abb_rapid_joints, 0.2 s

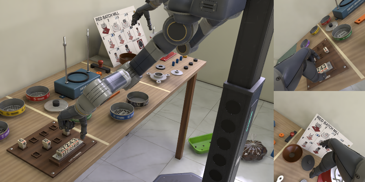R joints 13 42 -5 99 8 -104 -3, 553 -248 251, 0 0 -100, 100 0 0, 96, tips 15 -12 123, 21 106 124, 4 106 125, -13 107 122, -28 104 102. L joints 16 39 83 99 -2 -106 -93, 290 513 80, 0 1 -100, -100 -8 0, 37, tips 15 -11 124, 15 -82 125, 6 -43 73, -10 -40 64, -22 -40 57. Torso joints 629. Base. Camera -370 1111 742, 49 -73 -48, -81 -59 7
T_ROB_R: MoveAbsJ [12.7,42.5,-5.4,98.6,8.5,-103.9,-2.7], vmax, fine, tool0;
T_ROB_R: g_MoveTo 96.0;
T_ROB_R: Set_thumb [14.9,-12.0,123.1];
T_ROB_R: Set_index [21.1,105.6,124.2];
T_ROB_R: Set_middle [3.9,106.3,125.3];
T_ROB_R: Set_ring [-12.6,106.7,121.6];
T_ROB_R: Set_little [-28.2,104.3,102.2];
T_ROB_L: MoveAbsJ [15.5,39.1,83.4,99.0,-1.6,-105.5,-92.6], vmax, fine, tool0;
T_ROB_L: g_MoveTo 36.7;
T_ROB_L: Set_thumb [15.0,-11.2,124.2];
T_ROB_L: Set_index [14.9,-82.4,125.5];
T_ROB_L: Set_middle [6.4,-43.5,73.1];
T_ROB_L: Set_ring [-9.8,-40.5,63.6];
T_ROB_L: Set_little [-21.8,-40.3,57.0];
Set_torso [628.7];
Set_base [0.0,0.0,0.0];

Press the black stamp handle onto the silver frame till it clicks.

T_ROB_L: MoveAbsJ [15.8,39.3,83.0,99.2,-1.8,-106.0,-92.4], vmax, fine, tool0;
T_ROB_L: g_MoveTo 36.9;
T_ROB_L: Set_thumb [15.1,-11.0,124.2];
T_ROB_L: Set_index [15.0,-82.6,125.5];
T_ROB_L: Set_middle [6.3,-43.3,74.4];
T_ROB_L: Set_ring [-9.8,-40.4,65.0];
T_ROB_L: Set_little [-21.7,-40.1,57.8];
Set_base [0.0,-0.1,0.0];
